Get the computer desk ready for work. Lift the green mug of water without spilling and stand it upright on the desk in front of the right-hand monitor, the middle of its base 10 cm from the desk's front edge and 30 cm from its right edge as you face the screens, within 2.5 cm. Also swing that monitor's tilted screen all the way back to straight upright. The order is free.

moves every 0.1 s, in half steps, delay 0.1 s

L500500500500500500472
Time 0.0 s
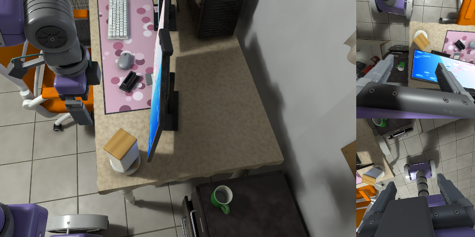C562 R503633237500600500506500400094e440572197 L459631324500600500494500600094e389564299

L502502502500498500500
L506502503500494500500
L513506508500488502500
L520508514502480502500
L529510518502472502500
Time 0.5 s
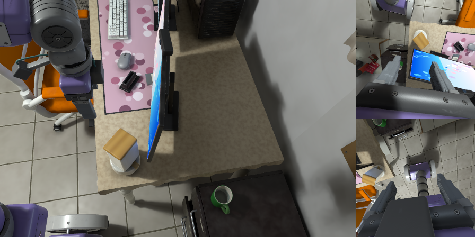C562 R503633237500600500506500400094e440572197 L461632325499600500487500599066e391564299

L533512520502468502500
L537514523502464502500
L537516523502464502500
L537516523502464502500
L537514523502464502500
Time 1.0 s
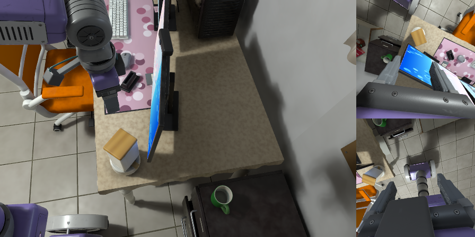C562 R503634237500600500506500400094e440572197 L470635331497600502457497590066e401566303

L537514523502462504500
L537514523504462503500
L539514523504464501500
L537514523502464502500
L537516523502464502500
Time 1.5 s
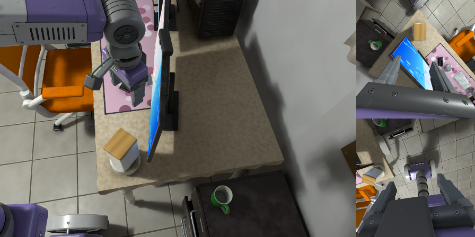C562 R503634237500600500506500400094e440572197 L480639338494600503429494570066e414571307

L537516523502464502500
L537516521502464502500
L537516523502464502500
L537520523504464501500
L535524524504464501500
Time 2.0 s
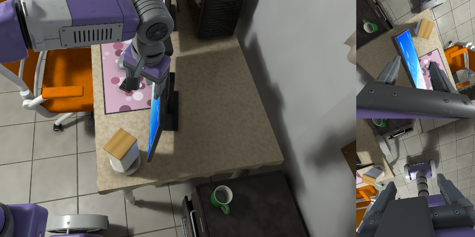C562 R503633237500600500506500400094e440572197 L490643344490600502410491542066e427578310

L535528524502464502500
L533534524502464504500
L531542520502466504500
L526548517502470502500
L516558514502478500500
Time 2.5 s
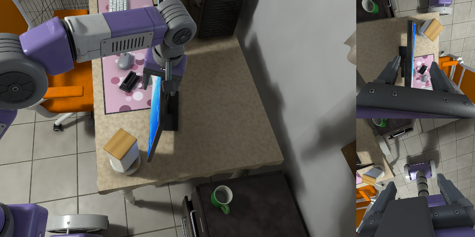C562 R503634237500600500506500400094e440572197 L499653350487599500401487511066e440589313

L506572511502486500500
L499574506500492500500
L494566501
L494550499
L496534499
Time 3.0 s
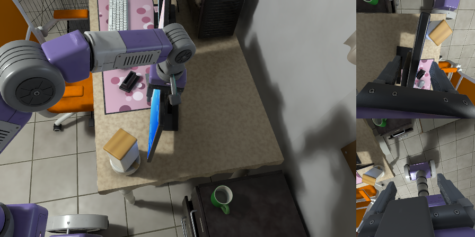C562 R503634237500600500506500400094e440572197 L500670352487599500401487501066e444595315

L498518500
L498508500
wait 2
L500498500500500500460
L500500500500500500460
L500500500500500500460
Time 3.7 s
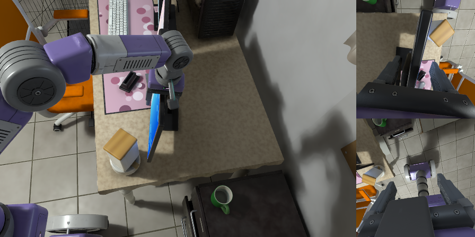C562 R503634237500600500506500400094e440572197 L499674351487599500401487501066e444596316

hold
hold
hold
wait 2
L500500500500500500460
L500500500500500500462
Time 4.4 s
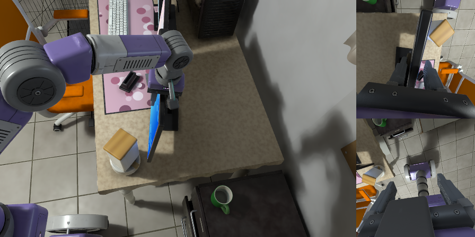C562 R503634237500600500506500400094e440572197 L499674351487599500401487501031e444596316

hold
hold
hold
L496500501502500498500
L492500501501500494500
L488502500501500492500
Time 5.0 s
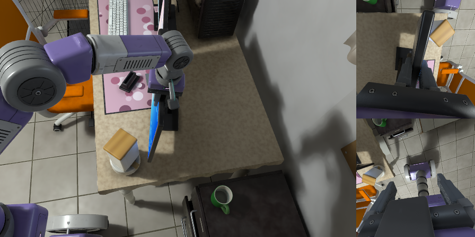C562 R503634237500600500506500400094e440572197 L499674351488599500401488501021e444595316

L484502500500500488500
L482502500500500486500
L480504501500500486500
L480504501498500488500
L480504501498500488500
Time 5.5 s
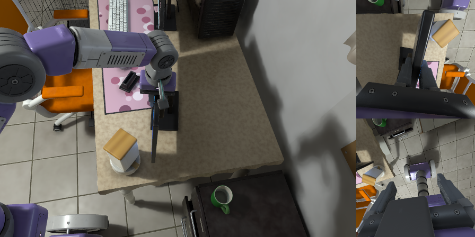C562 R503634237500600500506500400094e440572197 L496675352498600500400498501021e437589316

L482504500498500488500
L478504501499500492500
L476506501499500494500
hold
hold
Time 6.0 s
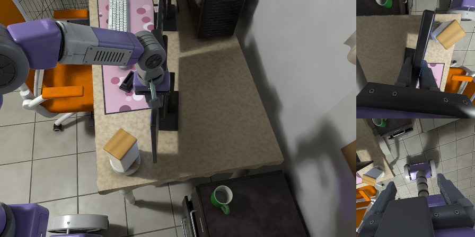C562 R504634237500600500506500400094e440572197 L495675352508600500400508501021e431585316

L478504501499500504540
L480502501499500506540
L484502500499500508540
L492500501499500506540
L506500501501500506540
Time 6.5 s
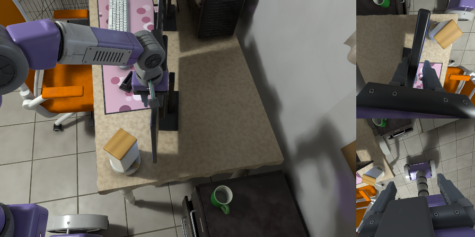C562 R503633237500600500506500400094e440572197 L493675352505600500400505501040e432585316

L508500499501500504539
L506488499500500502500
L498474500
L498454500
L500440498
